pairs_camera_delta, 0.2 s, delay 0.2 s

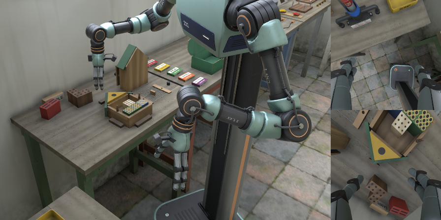R -305 -140 1606, -2 83 56, 4 56 -83, 99, tips 0 -59 146, 12 58 147, -12 57 147. L 8 177 1026, -25 86 45, -44 -51 74, 126, tips 0 75 145, 12 -74 147, -12 -74 147. Base. Camera 1801, 3 -83 -56

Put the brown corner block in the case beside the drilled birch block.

R: position x=-75 y=-10 z=+28 rotation rx=+0.9 ry=-25.2 rz=-16.5 grip=+1 thumb thumb_x=+0 thumb_y=+0 thumb_z=+0 index index_x=+0 index_y=+0 index_z=+0 middle middle_x=+0 middle_y=+0 middle_z=+0 | L: position x=+0 y=+0 z=+0 | base forward=+0 left=+0 turn_left=+0.0
